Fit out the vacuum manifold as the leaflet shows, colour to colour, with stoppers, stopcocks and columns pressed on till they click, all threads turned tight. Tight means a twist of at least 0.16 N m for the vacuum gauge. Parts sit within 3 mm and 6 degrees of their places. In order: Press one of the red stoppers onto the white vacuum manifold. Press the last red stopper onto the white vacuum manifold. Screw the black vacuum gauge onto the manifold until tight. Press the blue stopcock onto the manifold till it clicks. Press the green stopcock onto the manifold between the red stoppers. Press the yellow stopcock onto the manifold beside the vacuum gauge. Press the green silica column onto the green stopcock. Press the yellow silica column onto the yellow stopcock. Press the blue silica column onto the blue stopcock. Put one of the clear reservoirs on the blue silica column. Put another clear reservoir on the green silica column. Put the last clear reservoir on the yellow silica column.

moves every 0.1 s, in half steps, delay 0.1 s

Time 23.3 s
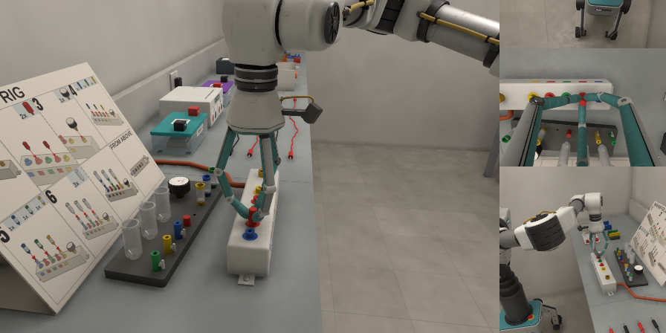C525 R506579380499600500441500419006t500491698i509504698m491504698e568502448

R502508497t500510497i487493495m514493495
Rt500499500i500499500m501500500
R502506497i501500500m499500500
R504500498t500499500i501501500m499501500
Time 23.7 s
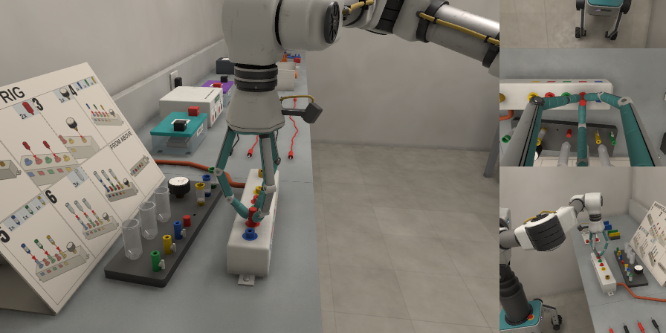C525 R506579380500600500441500419009t500489698i510504698m489505699e568502448

R501474498t500499500i501501500m499501500
R497448500500498500500t500498500i502501500m498501500e507474495
R478434508500492500500i501501500e502476491
R456434516500484500500e492480484
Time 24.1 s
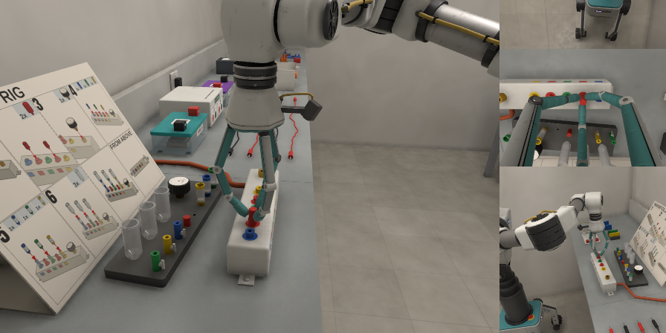C525 R506577381500600500441500419013t500488698i512505699m488506699e568500448

R424452531500476500500t500499500i501501500m499501500e477494474
R397474543500468500500t500498500i502502500m499502500
R383496550502466501500t500497501i502502501
R382516552502464501500m499502501
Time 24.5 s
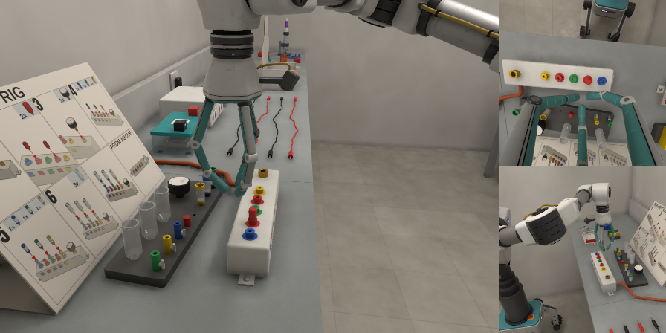C525 R493569386500600500453500412018t500485698i514507699m486507699e564499443

R401530544502466501500t500498501i501501501
R425536533502470501500
R457528519502480501500e478520480
hold
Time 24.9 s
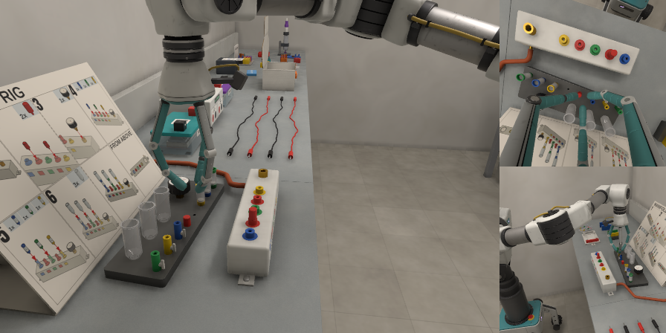C525 R478573393501600500470500405021t500483699i515508700m485509700e558504438

R494504501
hold
hold
hold
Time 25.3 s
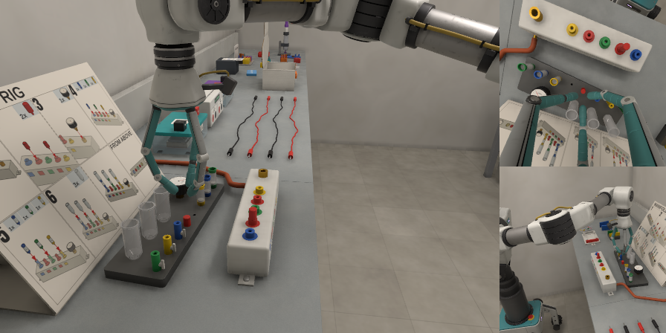C525 R476575394500600500472500404021t500483699i515508700m485509700e558504437

R502518497
R504538495
R502558497
R502564497
R502558497
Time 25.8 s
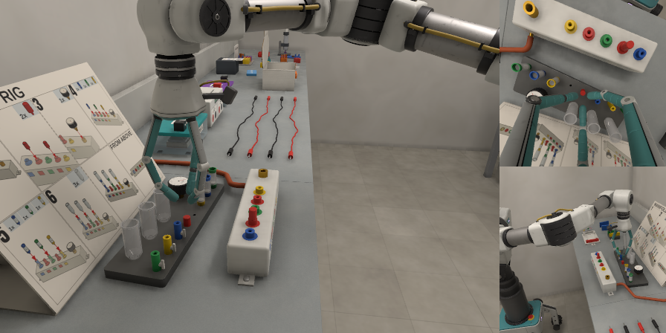C525 R476579393500600500472500404021t500483699i515508700m485509700e557506438

R502548497
R501536498
R501526498
Re498506499
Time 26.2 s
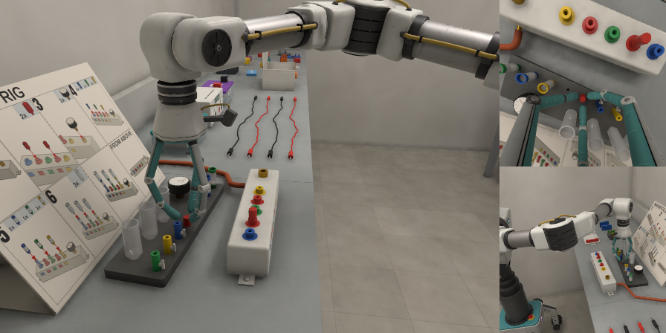C525 R476588393500600500472501404021t500483699i515508700m485509700e557511438

hold
hold
R504498498
hold
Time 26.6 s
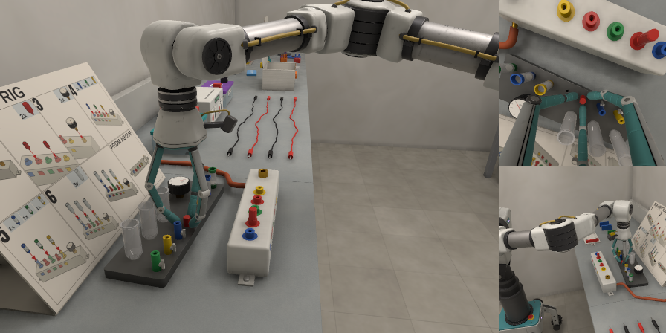C525 R476590393500600500472500404021t500483699i515508700m485509700e557511438

hold
R501498498t500503500i497499500m503498500
R501500498t500505500i495497500m505497500
Rt500505500i495497500m505497500
R502496497t500501500i498499499m502499499
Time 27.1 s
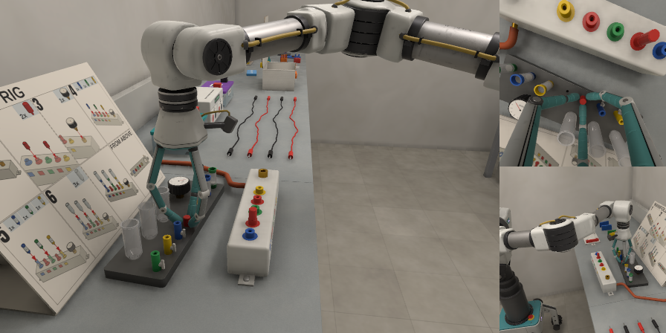C525 R476590393500600500472500404013t500487699i511506700m489507700e557511439

R502492497t500505498i493496497m508495497
R502488497t500511496i486492494m514492494
R504474498t500515495i481489492m519489492
R508456499t500514495
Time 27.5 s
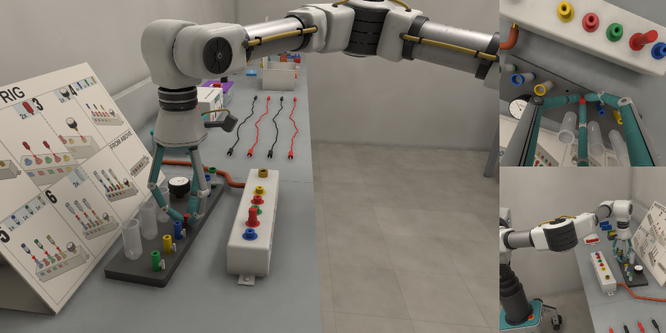C525 R476589393500600500472500404008t500489699i509505699m491505699e557511439

R527432501500504500500m518489492
R552416506500508500500e535462530
R587414510500512500500e557456551
R613424516500516500500e574462567
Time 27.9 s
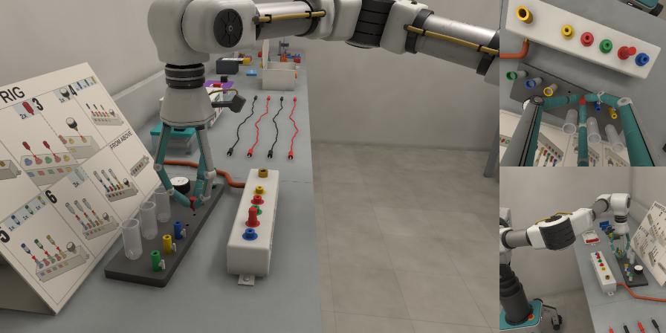C525 R481580394500600500470500405007t500490699i509505699m491505699e559507441

R632446518498518499500e582476573
R632468518500518497500e587486574
R608496515500516497500
R578512508500514497500
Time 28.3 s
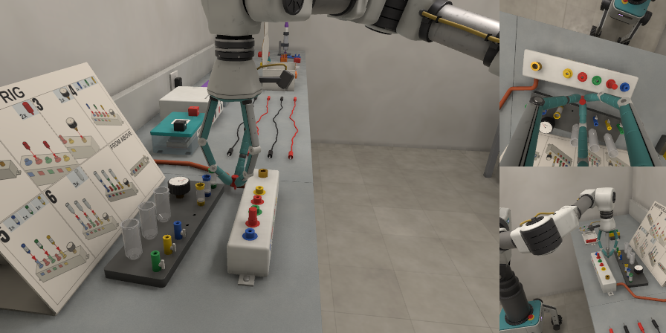C525 R500571397499600500461500408007t500490699i509505699m491505699e572502452

R546516503
hold
R510502497500502500500
hold
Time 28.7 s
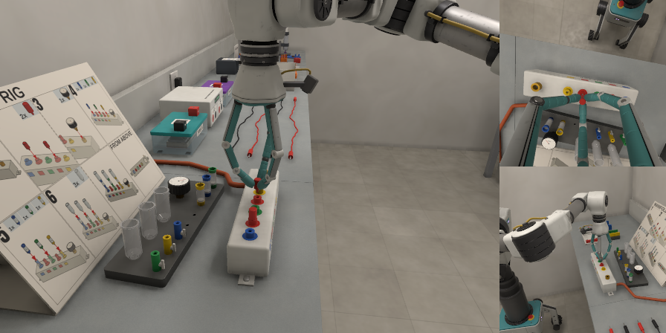C525 R508574398500600500457500410007t500490699i509505699m491505699e578502457

R501498498
hold
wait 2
R500502497
R500504497
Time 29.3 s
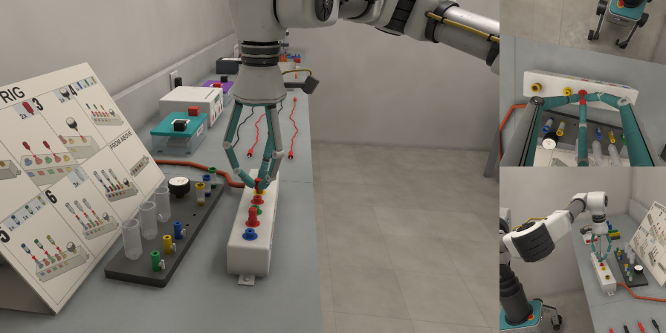C525 R508574398500600500456500410007t500490699i509505699m491505699e578502457

R501508496
R502510497
R502510497
R501510498
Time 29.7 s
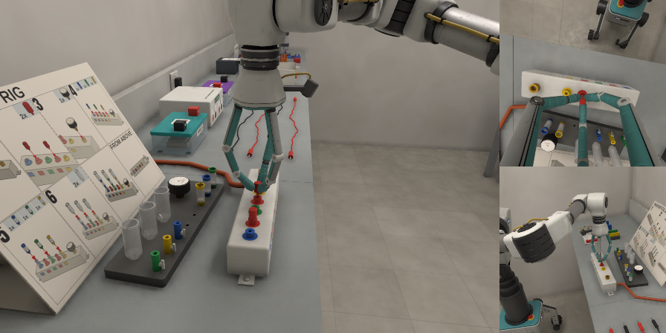C525 R508576398500600500456500410007t500490699i509505699m491505699e578503457

hold
hold
Ri482491492
hold
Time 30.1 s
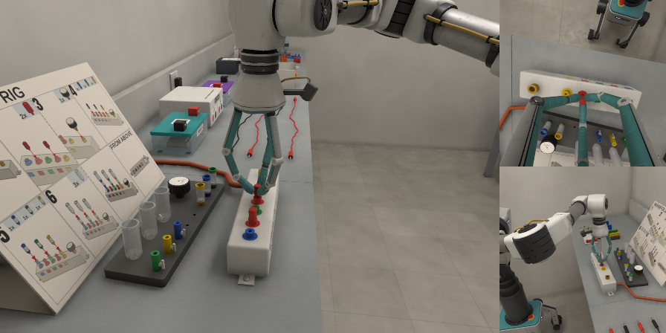C525 R508577398500600500456500410007t500490699i509505699m491505699e578504457

hold
R502502497t500517493i476487488m525485487
R501506498t500519492i474486487m526484486
R501510498
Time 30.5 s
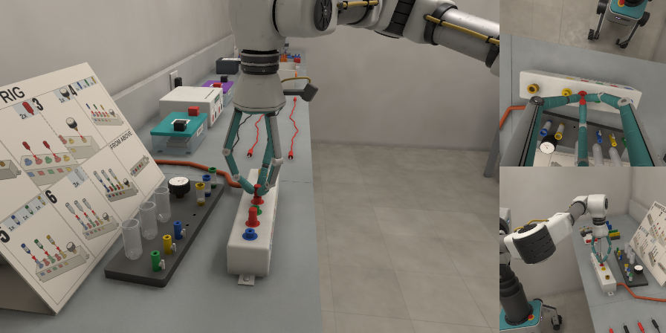C525 R508577398500600500456500410007t500490698i508505698m491505699e578504457

R501514498m526484486
R502516497
R502520497
R501526498
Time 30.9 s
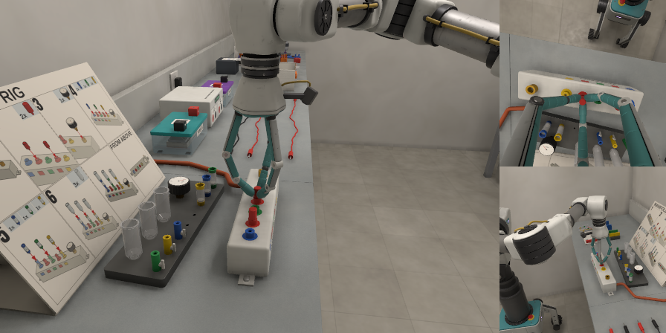C525 R508578398500600500456500410006t500490698i508505698m492505698e578505458

R501530498
R501536498t500520493i475486488m526485488
R501538498
R501526498
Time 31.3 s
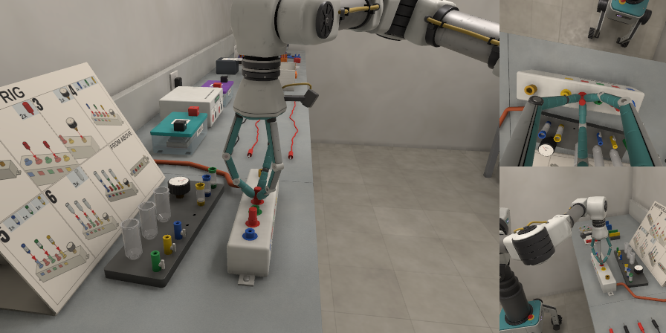C525 R507579398499600500456499410006t500489698i508504697m492504697e578505458

R501514498
R503508500
hold
hold
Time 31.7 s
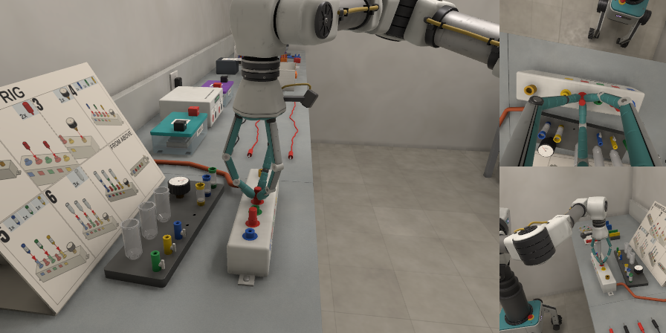C525 R508579398500600500456500410006t500489698i508504697m492505698e578506458

hold
Rt500515495i481489492m519489492
R501508498t500505499i493496498m507496498
R501506498t500499500i501500500m499500500
R501502498t500499500i501501500m499501500e500494497
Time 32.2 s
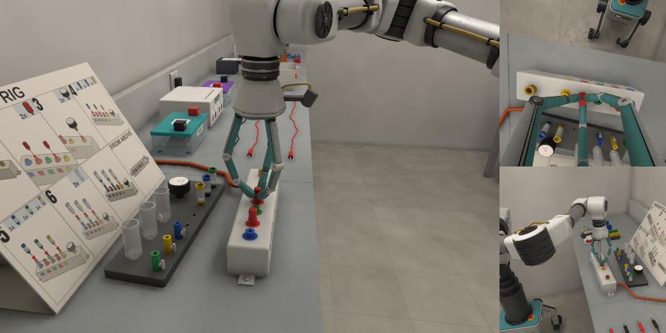C525 R508579398500600500456500410007t500489698i508504698m492505698e578506458

R497482500t500498500i501501500m499501500
R492452504t500498500i501501500m499501500
R472440513t500494500i505503500m494503500
R446442526t500488501i511507501m488506501
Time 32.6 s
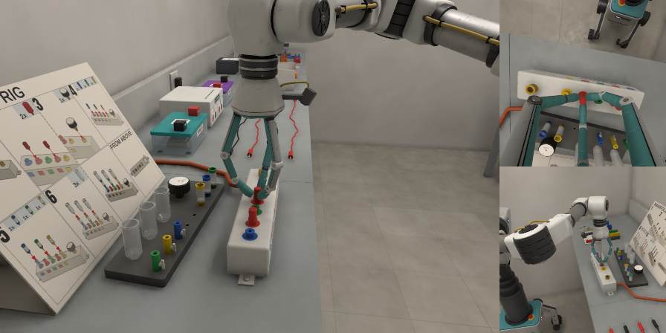C525 R507578398500600500456500410013t500486698i512506698m490506698e578504457

R419458540t500484501i516510501m485508501
R399476553t500488501i512507501m488507501e455500464
R389492559e448508459
R383504563e442510451
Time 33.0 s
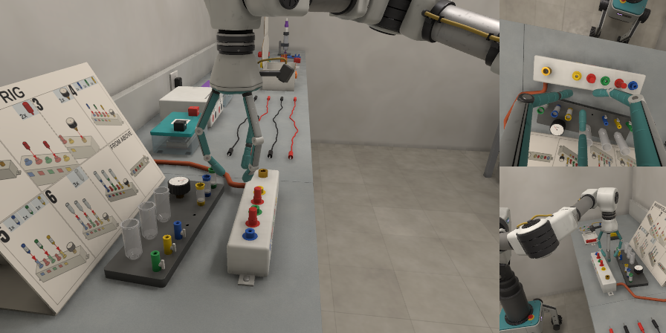C525 R496570404500600500456500410048t500469699i527516699m474515699e574502453

R385514561t500499500
R389518559
R406522550
R426518538
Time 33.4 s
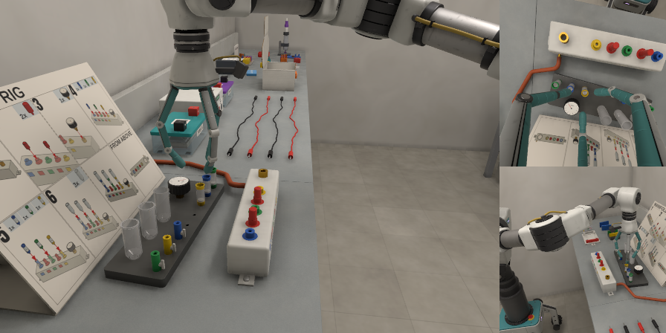C525 R478572414501600499456500410052t500467700i528516700m472516699e564504445

R456512523
hold
hold
hold
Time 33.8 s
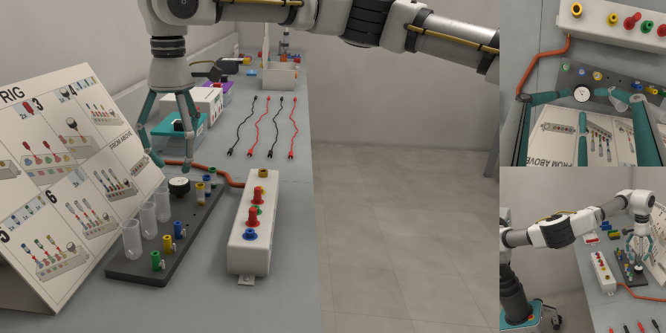C525 R468575419501600499456500410052t500467700i528516700m472516699e558507439

hold
hold
R502512497
R502528497
R502544497e493518499
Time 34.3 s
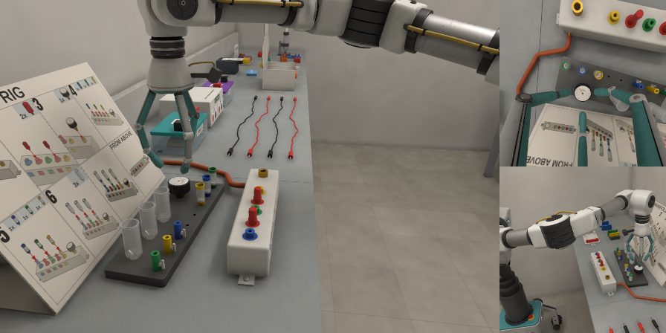C525 R467575420500600500456500410052t500467700i528516700m472516699e558507439

R501548498
R502544497
R502536497
R502528497
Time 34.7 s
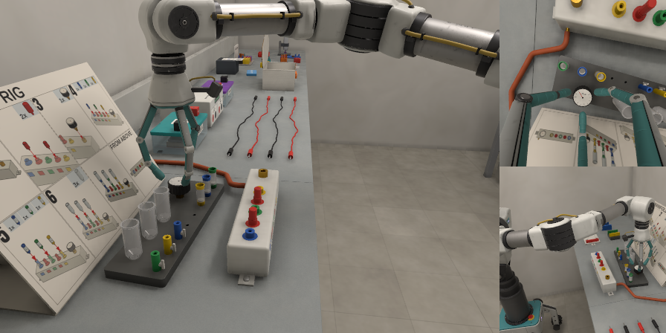C525 R467582419500600500456500410052t500467700i528516700m472516699e558509440

R502518497
R502510497
hold
hold
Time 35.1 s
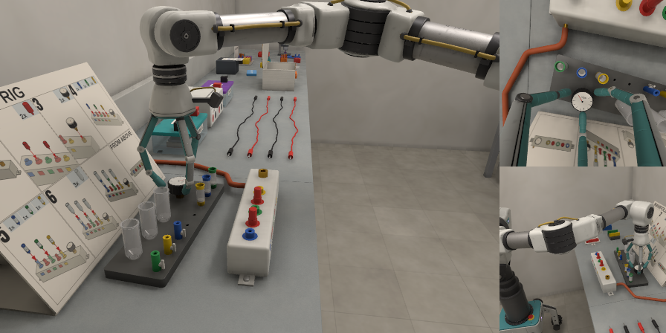C525 R468586419500600500456500410052t500467700i528516700m472516699e558511441

hold
hold
R501496498t500506500i495497500m505497500
R501494498t500511500i490495500m509495500
Rt500504499i495497499m505497499
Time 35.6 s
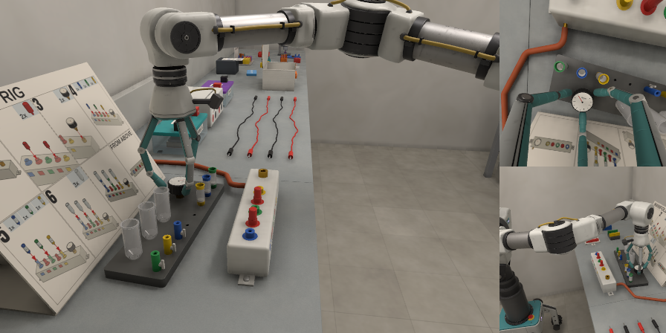C525 R468587419500600500456500410045t500471700i525514700m475514700e558512441

R502490497t500507498i490494497m510494497
R502478497t500512496i484490494m516490494
R505462497t500513497i484491495m516491495
R511436499500490500500t500512497
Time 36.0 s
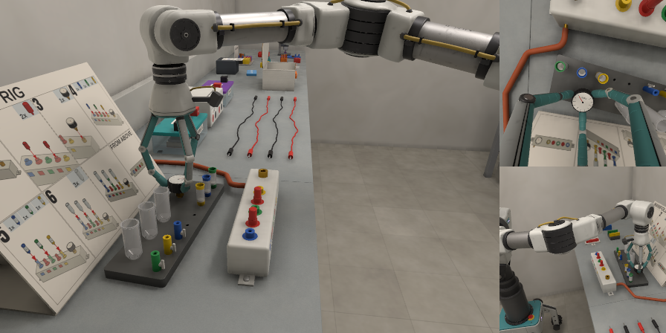C525 R468585419500600500456500410039t500474699i522513699m478512699e558511440

R523416500500480500500i484491495
R543406504500468500500e528458520
R566410507501460498500e548462539
R592426510501456498500e566470558
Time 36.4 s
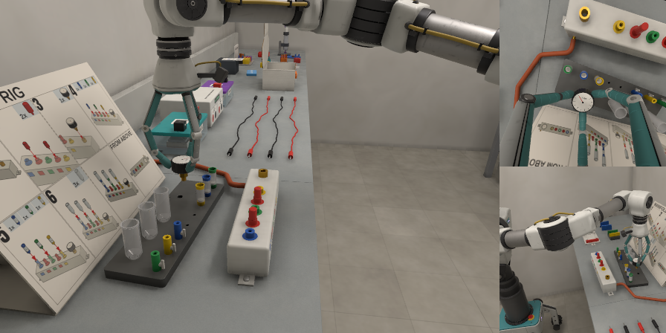C525 R471573420500600500467500406038t500474699i522513699m478513699e561507442

R612448513501454498500e578488572
R626470516500454500500e590496580
R631488515500454500500
R630504514498454499500
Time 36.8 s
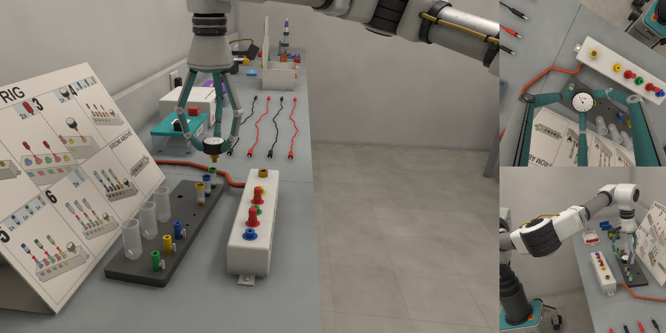C525 R488565422500600501491501400038t500474699i522513699m478513699e573503453

R622518510500454497500
R598524509500458497500
R573524505500464497500
R544516502500474500500
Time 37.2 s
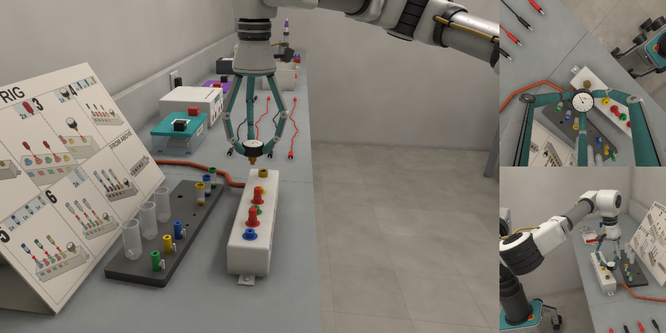C525 R506568425500600500515500401038t500474699i522513699m478513699e588506464

hold
R508500499500494500500
R504498498
hold
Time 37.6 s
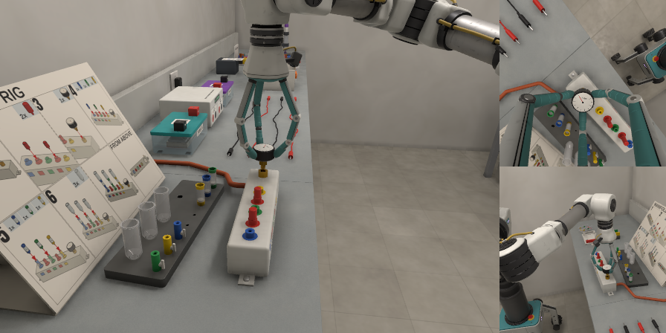C525 R510570425500600500524500403038t500474699i522513699m478513699e592508467

hold
Ri485490495m516492495
R503500500
R503504500
R503508500
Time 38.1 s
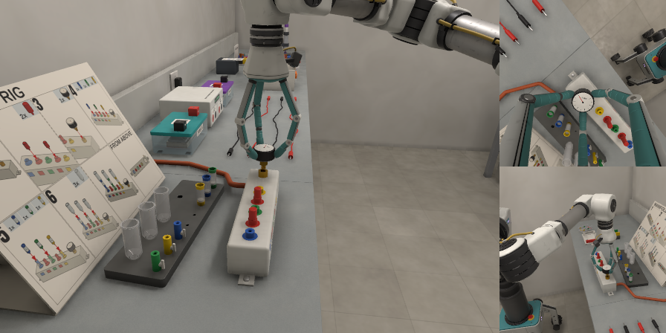C525 R510570425500600500524500403038t500474699i523513699m478513699e592508467

R503510500
R501512498
R501512498
hold
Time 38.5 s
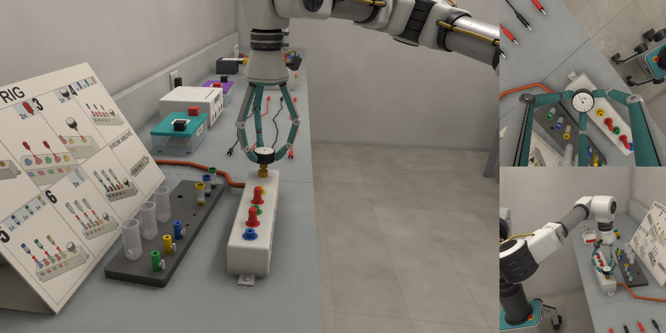C525 R510572425500600500524500403038t500474699i523513699m478513699e592509467

hold
hold
R503502500500544500500t500513496i482489494m517490494e503492500
R503502500500588500500t500514496i481488493m519489494
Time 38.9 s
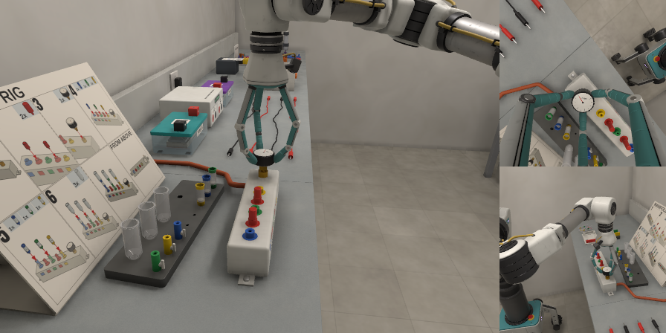C525 R510573425500600500523500403038t500475699i523513699m478513699e592509467

R504500498501622498500m519488494
R504500498501636498500
R504500498501642498500e501490498
R503500500500644500500
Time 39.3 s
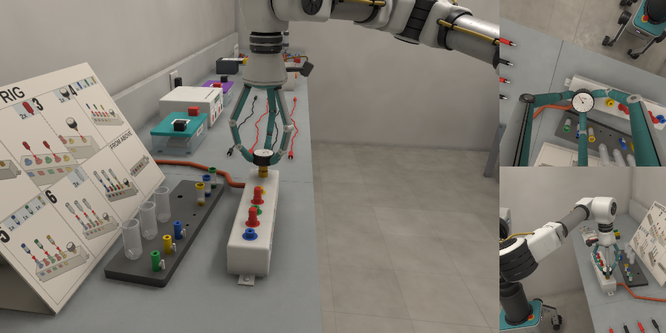C525 R510573425500600500462500407038t500475698i522513699m478513699e592508467

R504500498500644500500
R504502498500644500500e503492500
R504502498500644500500i480489494
R502500497500644500500
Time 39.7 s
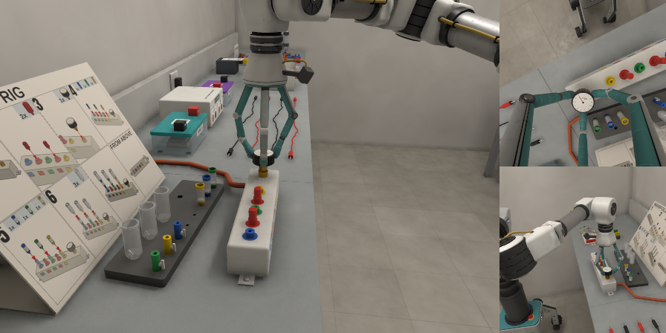C525 R510573425500600500408500461038t500475698i523513699m479513699e593506467

R501500498500644500500e500490497
R501500498498644499500
R501500498500644500500
R501502498500644500500e501490498
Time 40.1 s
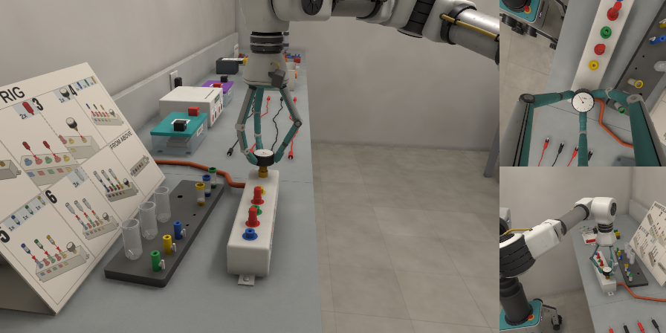C525 R510573425500600500407500537038t500475698i523512699m479513699e593504466

R501500498500644500500
R502500497500644500500
R501502498500644500500e502490497
R501502498500644500500i479490493m517488494
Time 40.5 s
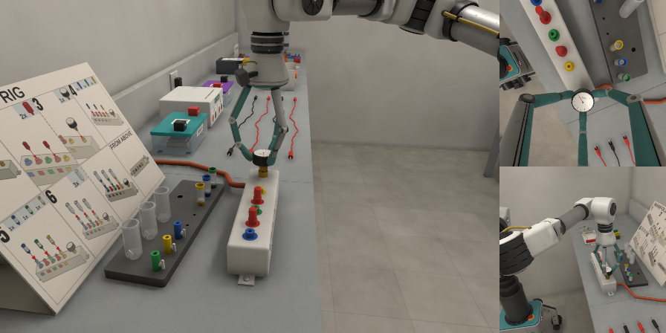C525 R511573425500600500461500592038t500474698i523512699m479513699e594503466

R501500498500644500500
R501500498500636500500e504490498
R501500498500600500500
R501500498500558500500
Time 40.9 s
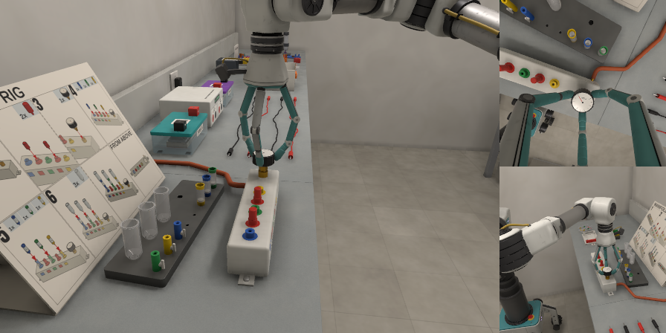C525 R510573425500600500541500591038t500474698i522512698m478512699e594500465

hold
hold
hold
hold
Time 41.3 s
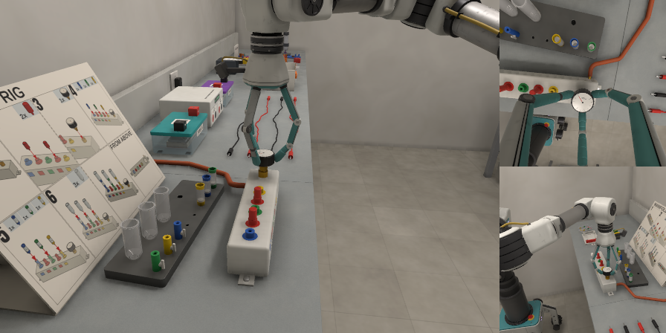C525 R510573425500600500550500586038t500474698i522513698m478512699e594500465

R501500498500494500500t500511498i485492496m514492496
R502500497500486500500t500504499i495497499m505497499
R502500497500470500500t500499500i501500500m499500500
R502500497500450500500t500499500i501500500m499501500
R502500497500418500500t500498500i502500500m499501500e496510502
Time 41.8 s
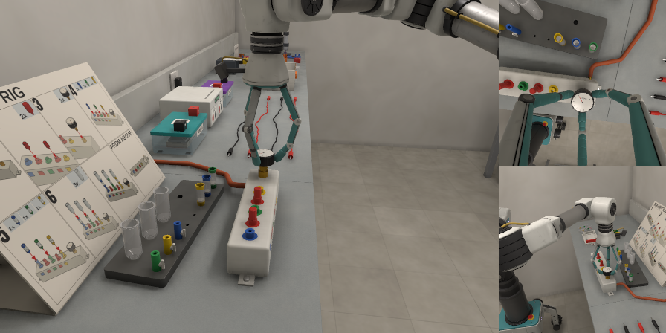C525 R510573425500600500546500589040t500473699i523513699m477512699e594500465

R500496497500390500500t500498500i502501500m499502500
R502496497500370500500t500497500i503502500m497502500
R501496498500362500500t500498500i502501500e498516503
R501498498500360500500t500498500i502501500m497502500
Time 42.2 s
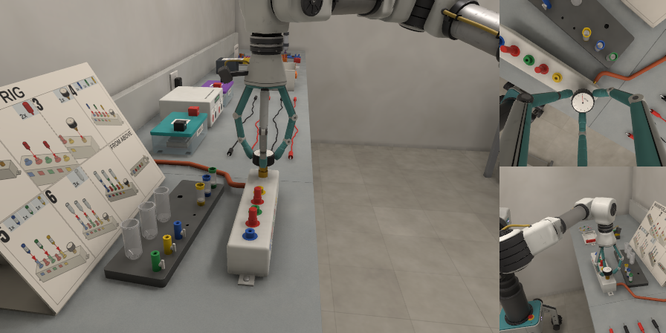C525 R510573425500600500495500600046t500470699i526515699m475514699e593502466

R501496498500358500500t500498500e496510502
R501496496500358500500t500498501i502501501
R501496498500356500500m499501501
R501498498500356500500e498514503
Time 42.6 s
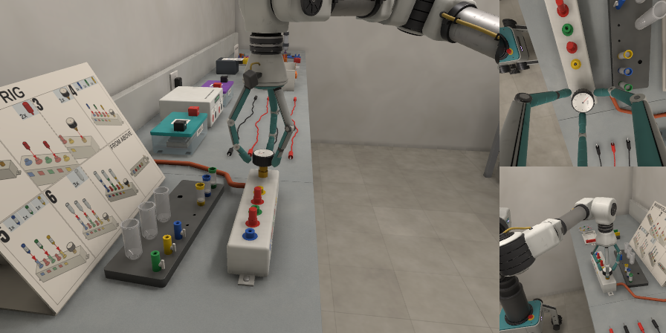C525 R510573425500600500427500569052t500467699i528516699m472516699e593503466

R501496498500356500500
R502496497500358500500e500508503
R501496496500358500500
R502498497500358500500
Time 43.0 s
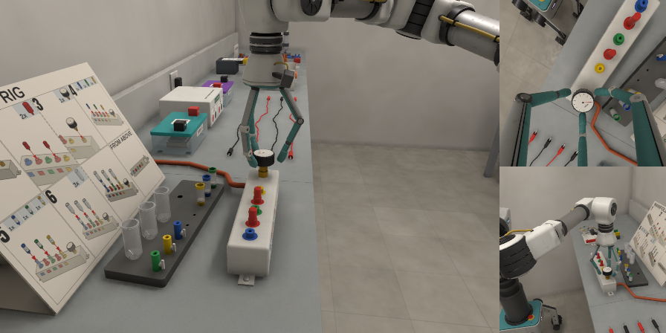C525 R510573425500600500400500497054t500467700i529516700m471516700e593505466

R502498497500356500500e496514502
R501496498500356500500
R501496498500356500500e497508500
R501496498500358500500
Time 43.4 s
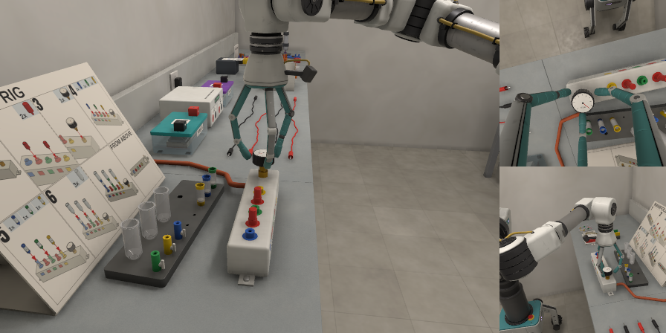C525 R510573425500600500438500421054t500467700i529516700m471516700e592507467

R502496497500358500500
R502498497500358500500e499510502
R500498497500356500500
R501496498500356500500
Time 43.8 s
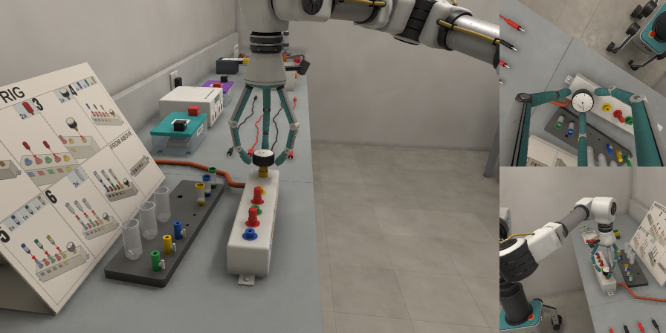C525 R511573425501600500502500400054t500467700i529516700m471516700e592508467

R502496497500356500500
R502498497500358500500e500512503
R502498497500358500500
R502496497499358502500
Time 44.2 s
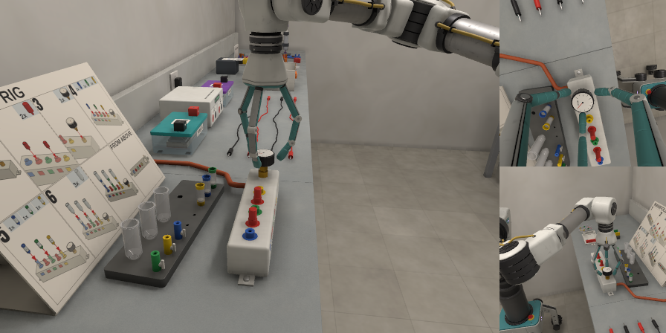C525 R510573425501600500572500430054t500467700i529516700m471516700e592510467

R501496498499356502500e505508504
R501496498499356502500
R501496498502364501500
R502496497502400501500
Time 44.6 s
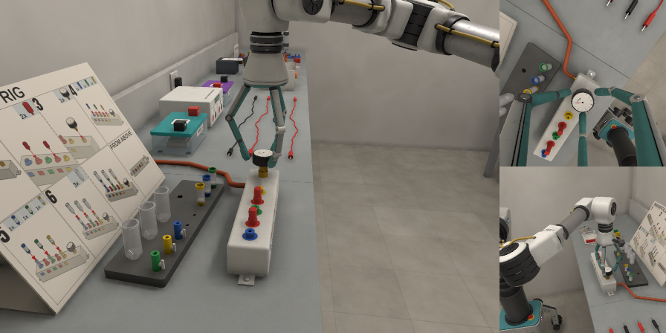C525 R510573425500600500599500511054t500467700i529516700m471516700e592511467

hold
hold
hold
R501498498
